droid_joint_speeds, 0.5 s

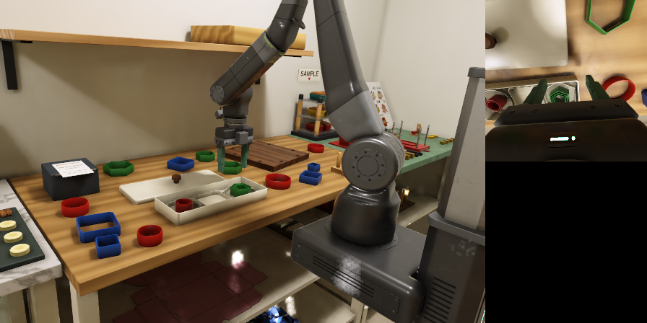R joints -17 33 102 0 46 18, 473 60 928, -1 0 -100, -3 -100 0, 77. Torso joints 471. Base. Camera -310 741 1270, 70 -65 -30, -66 -75 6

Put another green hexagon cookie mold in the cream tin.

[0.26, 0.33, -0.66, -0.01, 0.32, -0.17, 0.30, 0.000, 0.000, 0.000, 0.000]
